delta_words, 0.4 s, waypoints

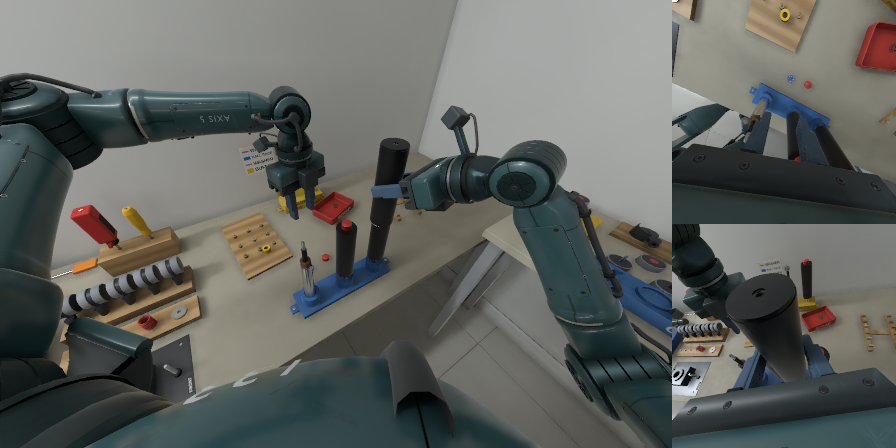R 100 242 363, -58 50 64, 74 0 67, 49. L -77 325 394, 0 100 0, 69 0 72, 36. Base. Head 15 43. Camera 601, 0 69 73, 100 0 0

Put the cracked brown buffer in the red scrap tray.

R up 1 near 1 tipaway 0 close 10 L right 6 up 9 near 79 cw 15 B500500500 E499500
